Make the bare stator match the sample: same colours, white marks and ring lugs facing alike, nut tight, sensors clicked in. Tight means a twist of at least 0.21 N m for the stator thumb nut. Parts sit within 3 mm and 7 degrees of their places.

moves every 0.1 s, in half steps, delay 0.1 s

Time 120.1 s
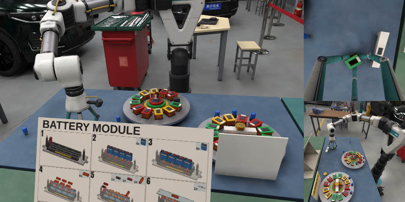C529 R432635425500600500433500425035t500476699i520511699m479513699e406532506

R503448500e496478504
R515436510500508500500
R541434527500522500500
R574440548500542500500
R607456569500560500500
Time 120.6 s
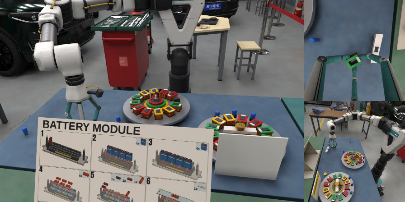C529 R437623428500600500426500433035t500476699i519512698m479513699e404527508

R626470583500572500500
R636480591501578501500
R639482591501580499500e509490489
R639482591501580499500i493496498m509491497e516488476
R639484591501582499500e524490468
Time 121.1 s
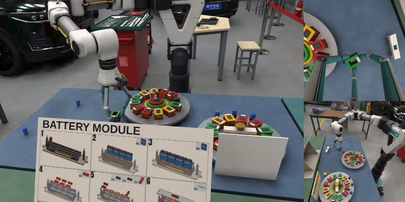C529 R462619444499600500403499475035t500476699i519512698m479513699e404525508

R638486592501582499500e529492461
R639484591501582499500
R639488594501582499500
R639488591500582500500
R639494591500582500500
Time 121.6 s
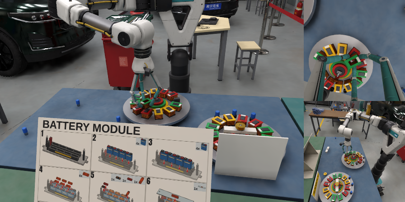C529 R494617464500600500408500539035t500476699i519511698m478512699e414522496

R635500589500578500500
R626504583501574499500
R605506571501562499500
R577508553501548499500i494496498
R548508534500530500500
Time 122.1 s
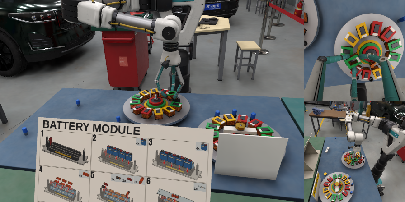C529 R518618480499600500437500578035t500476699i519511698m478512699e433524480

R524504519
R510500507
hold
R501498501500500497500
Ri495496499
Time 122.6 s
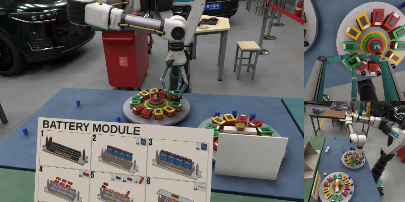C529 R521619482500600500443500582035t500476699i519511698m478512699e435525478

hold
hold
R504502504501496504500
R506508506503492506500
R506522506
